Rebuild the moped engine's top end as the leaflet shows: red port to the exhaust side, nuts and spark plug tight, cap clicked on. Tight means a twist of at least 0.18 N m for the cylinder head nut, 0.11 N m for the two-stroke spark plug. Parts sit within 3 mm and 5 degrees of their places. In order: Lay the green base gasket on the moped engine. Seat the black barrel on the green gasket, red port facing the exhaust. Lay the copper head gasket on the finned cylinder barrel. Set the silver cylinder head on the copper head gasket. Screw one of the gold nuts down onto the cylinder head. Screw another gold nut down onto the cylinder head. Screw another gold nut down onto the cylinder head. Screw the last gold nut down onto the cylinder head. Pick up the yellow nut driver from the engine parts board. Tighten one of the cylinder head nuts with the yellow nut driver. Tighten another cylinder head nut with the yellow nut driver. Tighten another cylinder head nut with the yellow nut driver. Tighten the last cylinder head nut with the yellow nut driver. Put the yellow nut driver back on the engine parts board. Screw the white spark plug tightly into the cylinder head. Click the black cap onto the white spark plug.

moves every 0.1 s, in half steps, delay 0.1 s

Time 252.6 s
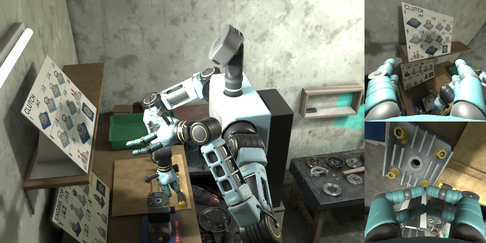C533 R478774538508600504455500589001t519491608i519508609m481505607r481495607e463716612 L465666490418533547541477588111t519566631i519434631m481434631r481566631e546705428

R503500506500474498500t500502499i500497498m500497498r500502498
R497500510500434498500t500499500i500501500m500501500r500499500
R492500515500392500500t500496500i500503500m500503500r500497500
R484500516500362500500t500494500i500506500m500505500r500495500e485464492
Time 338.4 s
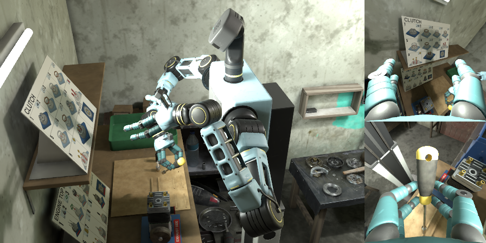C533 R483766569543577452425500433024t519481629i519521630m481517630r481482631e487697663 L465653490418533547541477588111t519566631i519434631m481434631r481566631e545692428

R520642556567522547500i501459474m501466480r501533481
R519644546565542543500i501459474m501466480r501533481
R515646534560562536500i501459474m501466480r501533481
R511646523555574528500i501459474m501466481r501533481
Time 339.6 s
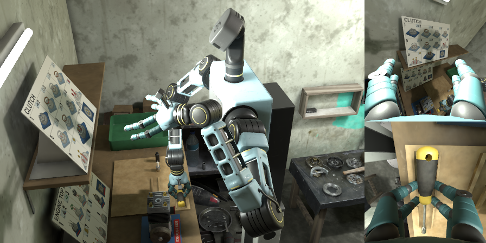C533 R487819582505600503401505487024t519481629i519521630m481517630r481482631e488721643 L465653490418533547541477588111t519566631i519434631m481434631r481566631e545692428

Ri501460475m501466481r501533481
Ri501460475m501466481r501533481
Ri501460475m501466481r501533481
Ri501460475m501466481r501533481
R500500500i501460475m501466481r501533481
Ri501460475m501466481r501533481
Ri501460475m501467481r501533481
Ri501460475m501467481r501533481
Ri501460475m501467481r501533481
Ri501460475m501466481r501533481
Ri501460475m501467481r501533481
Rt500514495i501477491m501482493r501518493
Rt500501500i500500499m500501500r500501500
Rt500498500i500502500m500502500r500498500
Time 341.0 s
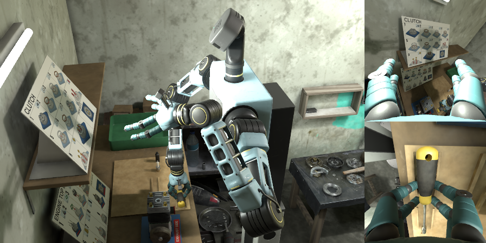C533 R487819582505600503401505486025t519481629i519521630m481518631r481482631e488721643 L465653490418533547541477588111t519566631i519434631m481434631r481566631e545692428

Rt500496500i500504500m500504500r500496500
Rt500492500i500507500m500510499r500489499
Rt500490501i500509501m500510500r500489499
Rt500494501i500508501r500493500
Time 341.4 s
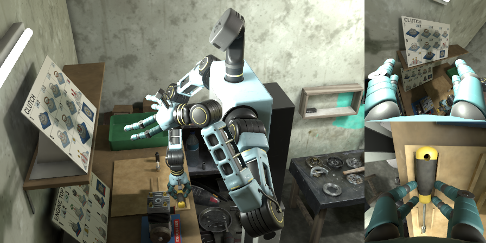C533 R487819582505600503401505486033t519476630i519525630m481523631r481477631e488721643 L465653490418533547541477588111t519566631i519434631m481434631r481566631e545692428

Rt500498501i500502501
R502490502
R502476502
R502460502
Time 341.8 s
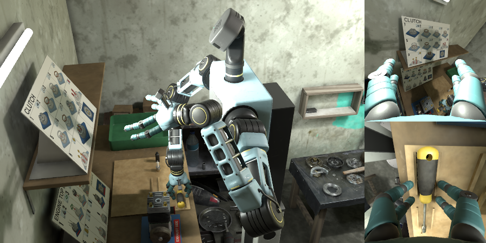C533 R487818582505600503401505486045t519470631i519531631m481530631r481470631e488720644 L465653490418533547541477588111t519566631i519434631m481434631r481566631e545692428

R502450502
R500454502
R500470500
hold
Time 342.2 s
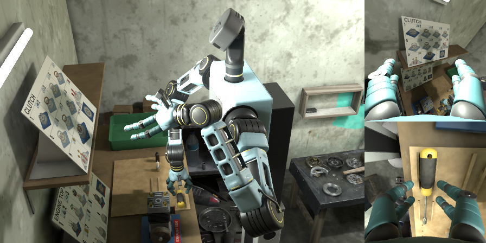C533 R487812582505600503401505486044t519470631i519530631m481530631r481470631e487718646 L465653490418533547541477588111t519566631i519434631m481434631r481566631e545692428

hold
hold
hold
R499474506500492502500t500504500i500490500m500490500r500505500
R494448515501480508500
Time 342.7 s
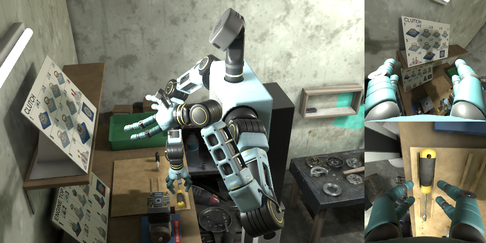C533 R486810582505600503401505486044t519470631i519530631m481530631r481470631e487718647 L465653490418533547541477588111t519566631i519434631m481434631r481566631e545692428

R477428540503458520500t500504500i500495500m500495500r500505500
R461424566505438534500t500504500i500496500m500496500r500505500e501434563
R445432595511414545500t500504500r500505500e513420577
R434444613517398548500t500504500r500505500e528412583
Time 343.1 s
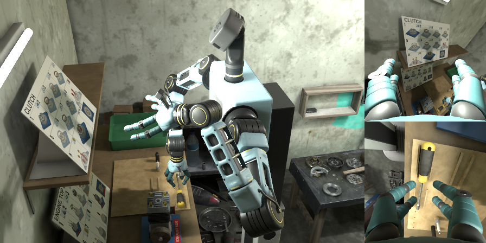C533 R483801587495600504405497468031t519475631i519522631m481522631r481475631e487712653 L465653490418532547541477588111t519566631i519434631m481434631r481566631e545692428

R423460624522384537500i500494499m500495499r500506499e542406583
R418472631527378518500t500510497i500483494m500483494r500517494e547404574
R416488631525380494500t500503500i500495499m500495499r500505499e543410558
R417500627523388474500t500499501i500505501m500505501r500496501
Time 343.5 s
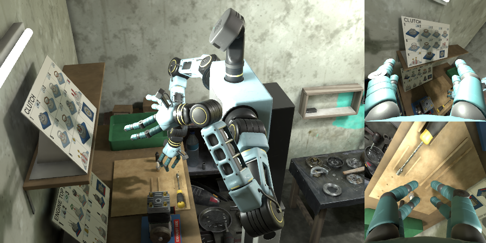C533 R471793605471596503443485419018t519481630i519515630m481515630r481484630e492697666 L465653490418532547541477588111t519566631i519434631m481434631r481566631e545692428

R421516612515404467500
R431532595508422471500m500507502
R451546566503444481500
R473552538501464490500
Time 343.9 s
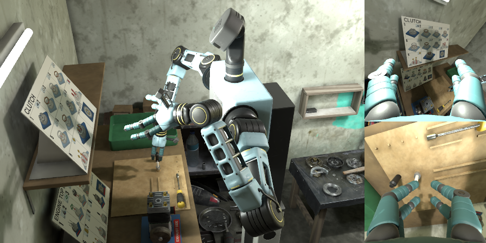C533 R458795625485599500495499400023t519480631i519519631m481519630r481481631e495687671 L465653490418533547541477588111t519566631i519434631m481434631r481566631e545692428

R490538518
R499522506
hold
hold
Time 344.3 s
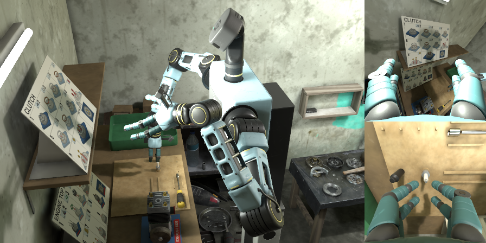C533 R455802629490599498510499401024t519480631i519520631m481520631r481480631e492689668 L465653490418533547541477588111t519566631i519434631m481434631r481566631e545692428

hold
hold
R500514498
R499528496
R497540496
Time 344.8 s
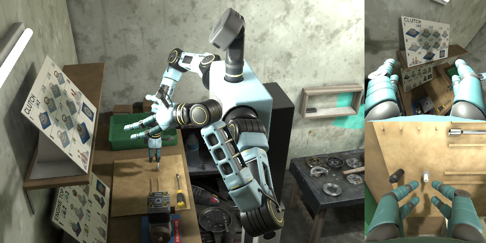C533 R455803629490599498510499401024t519480631i519520631m481520631r481480631e491690668 L465653490418533547541477588111t519566631i519434631m481434631r481566631e545692428

R497544496
R500542498
R502534498
R502522500
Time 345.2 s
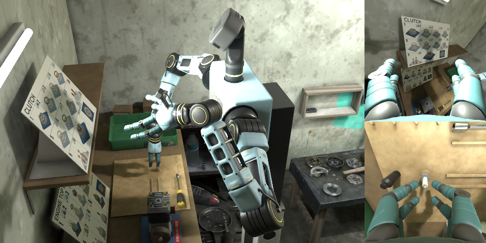C533 R454810629490600498511499401024t519480631i519520631m481520631r481480631e488694665 L465653490418533547541477588111t519566631i519434631m481434631r481566631e545692428

hold
hold
hold
hold
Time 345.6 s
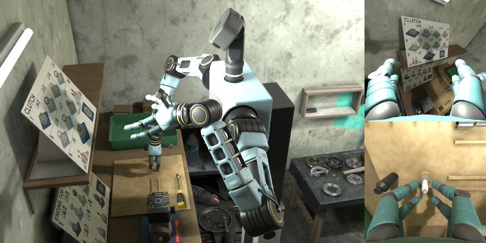C533 R454813629490599498510499401024t519480631i519520631m481520631r481480631e487695663 L465653490418533547541477588111t519566631i519434631m481434631r481566631e545692428

Rt500505500i500495500m500495500r500505500
hold
Rt500505500m500495500
Rt500505500i500495500m500495500r500505500
Rt500505500i500495500m500495500r500505500
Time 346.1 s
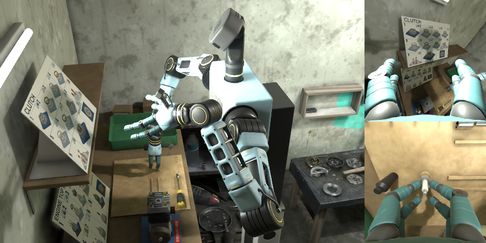C533 R454813629490599498510499401014t519485631i519515631m481515631r481484631e487695663 L465653490418533547541477588111t519566631i519434631m481434631r481566631e545692428

Rt500505500m500495500
Rt500501500i500495500m500495500r500505500
Ri500500499m500495500r500505500
Ri500500499m500495500
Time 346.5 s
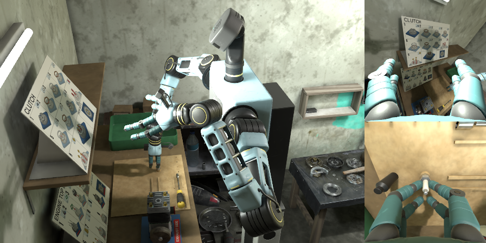C533 R454813629490599498510499401008t519488632i519512632m481509631r481490631e487695663 L465653490418533547541477588111t519566631i519434631m481434631r481566631e545692428

Rm500495500r500505500
Rt500504498i500494498m500496498r500504498
Rt500509496i500485495m500489494r500511494
Rt500514494i500478490m500482489r500519489
Rt500515493i500477489m500480488r500520489
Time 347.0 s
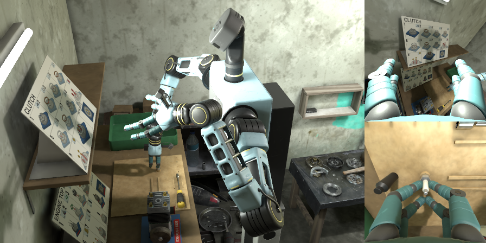C533 R454813629490599498510499401007t519489631i519512631m481506631r481493630e487695663 L465653490418533547541477588111t519566631i519434631m481434631r481566631e545692428

R502484500500498500500r500519489
R502456500500496500500
R503422492500484502500e523454531
R507392477497464507500e536442539
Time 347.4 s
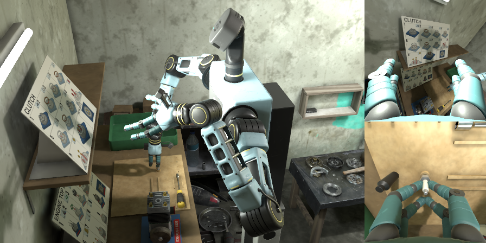C533 R454811629490600498511500401005t519490631i519511631m481505630r481494630e488694665 L465653490418533547541477588111t519566631i519434631m481434631r481566631e545692428

R513378452496440515500
R519374422493418523500
R524382398494402531500
R527392377498388539500
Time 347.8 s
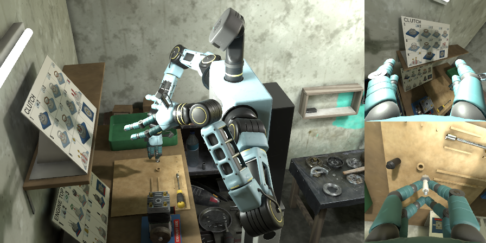C533 R455793622485599493538500407005t519490630i519511631m481505630r481494630e495685671 L465653490418533547541477588111t519566631i519434631m481434631r481566631e545692428

R527404365504378544500
R528414357512372543500
R527422353520370540500e432504461
R527430351527368530500e398498438
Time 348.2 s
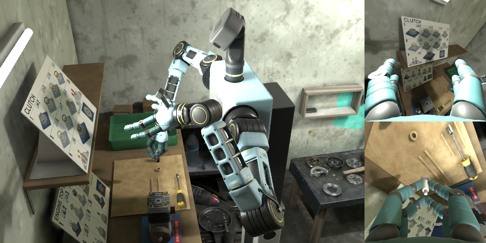C533 R459776602472594481585515449005t519490630i519511631m481505630r481494630e497683672 L465653490418533547541477588111t519566631i519434631m481434631r481566631e545692428

R529436350533368521500e367482404
R528442348538368511500e351466366
R528448346542368498500e353452333
R528452344543372488500
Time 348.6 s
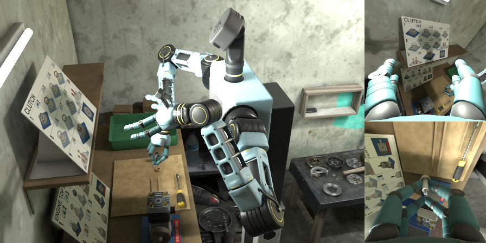C533 R463766577475594476593530523005t519490630i519511631m481505630r481494630e477681659 L465653490418533547541477588111t519566631i519434631m481434631r481566631e545692428

R527456340540376480500
R531460336533384475500
R533470338523396474500
R534484347515412478500
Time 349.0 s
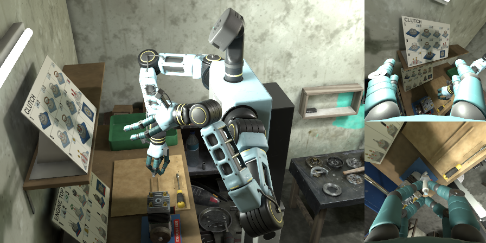C533 R466759552496599490556510582005t519490630i519511631m481505630r481494630e459674627 L465653490418533547541477588111t519566631i519434631m481434631r481566631e545692428

R529506379508432485500
R521530420503454492500
R512538458499474496500
R506530485
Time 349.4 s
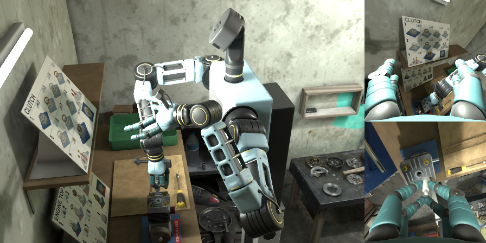C533 R471759530509600500517499599005t519490630i519511631m481505630r481494630e458677602 L465653490418533547541477588111t519566631i519434631m481434631r481566631e545692428

R502516498
hold
hold
hold
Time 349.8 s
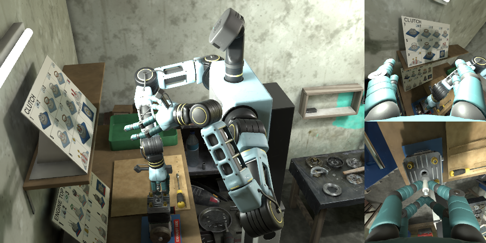C533 R472763528510599500512499599005t519490630i519511631m481505630r481494630e458680599 L465653490418533547541477588111t519566631i519434631m481434631r481566631e545692428

R500504500
R498510500
R498516502
R498518502
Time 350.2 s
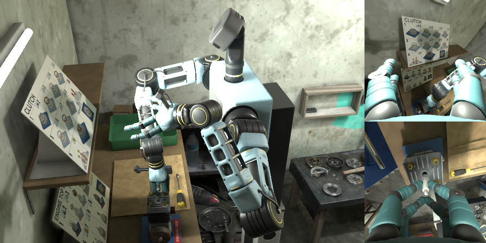C533 R472763528510599499512499599005t519490630i519511631m481505630r481494630e458681599 L465653490418533547541477588111t519566631i519434631m481434631r481566631e545692428

R500518502
R500516502
R500512502
hold
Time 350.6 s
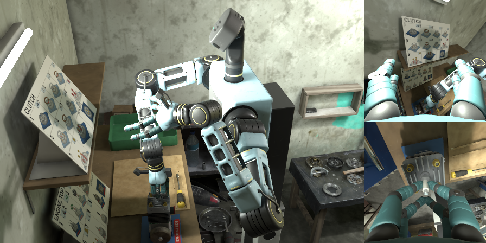C533 R471767527510599499512499599005t519490630i519511631m481505630r481494630e459683598 L465653490418533547541477588111t519566631i519434631m481434631r481566631e545692428

hold
hold
hold
R499500496500548500500t500513495m500482490r500518490e500498498
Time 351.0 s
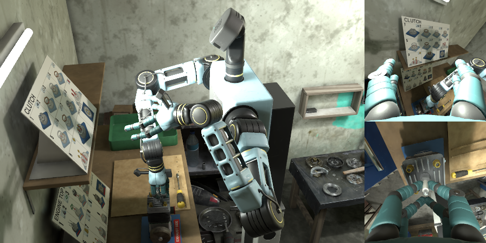C533 R471767527510600499512499599005t519490630i519511631m481505630r481494630e459683598 L466653490418532547541477588111t519566631i519434631m481434631r481566631e545692428

R496500488500598500500
R492500485498638500500t500512495i500479489m500483490r500517490
R488500486498654500500i500480490r500517491e499502506
R484500488498660500500m500484491e499500506
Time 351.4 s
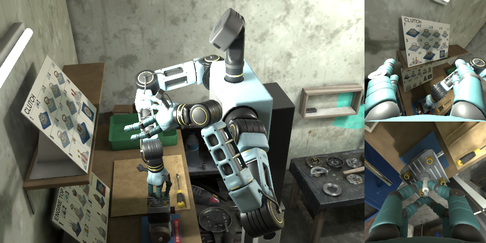C533 R470767525507600494567500574005t518490631i519511631m481505630r481494630e459683599 L465653490418533547541477588111t519566631i519434631m481434631r481566631e545692428

R481500493500660500500r500516491e500502500
R479500497500660500500e500504502
R480500503500658500500e500504502
R481500507498660500500e501508504
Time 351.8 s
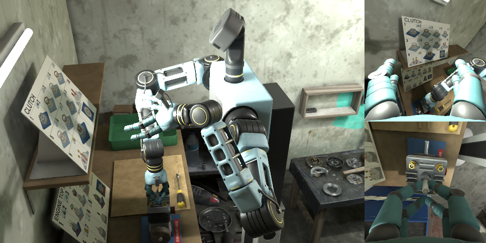C533 R467767524501600491600500505005t518490631i519511631m481505630r481494630e459683599 L465653490418533547541477588111t519566631i519434631m481434631r481566631e545692428

R481500511498660500500e501508504
R486500516498660500500
R489500520500660500500
R493500521500658500500
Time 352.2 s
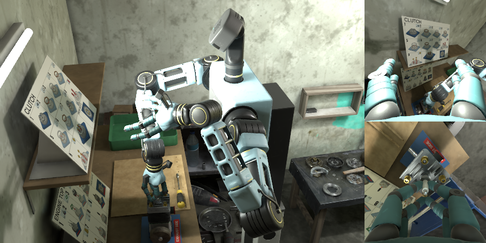C533 R463767525493600493566500425005t518490631i519511631m481505630r481494630e459684600 L465653490418533547541477588111t519566631i519434631m481434631r481566631e545692428

R497500523500658500500e504520499
R503500524500660500500e504520499
R507500523500660502500e506522497
R513500522500660502500e506524499
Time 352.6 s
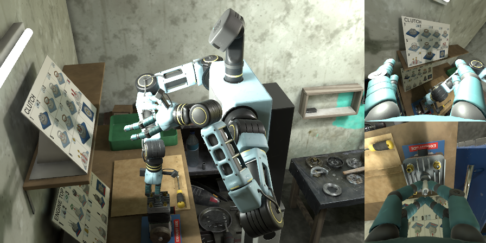C533 R462767529491600501484500401005t518490631i519511631m481505630r481494630e459688600 L465653490418533547541477588111t519566631i519434631m481434631r481566631e545692428

R517500520500660500500e506526501
R520500515500660500500
R522500511500660500500
R525500506500658500500
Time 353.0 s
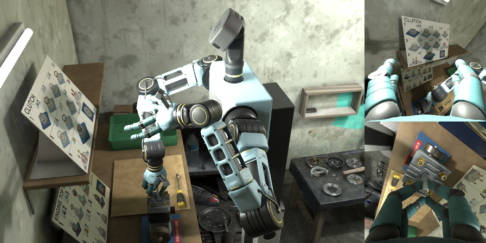C533 R465767532496600509408500461005t518490631i519511631m481505630r481494630e461693601 L465653490418533547541477588111t519566631i519434631m481434631r481566631e545692428

R525500502500658500500e510534503
R524500497500660500500e511532504
R523500491500660500500e511530506
R520500487500660500500e511532506
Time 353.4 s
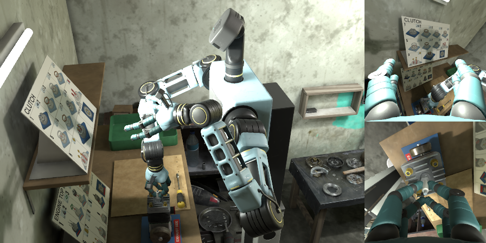C533 R469767532505599509412500547005t518490631i519511631m481505630r481494630e462698602 L465653490418533547541477588111t519566631i519434631m481434631r481566631e545692428

R516500486500650500500e511530508
R510500488500610500500
R507500493
hold
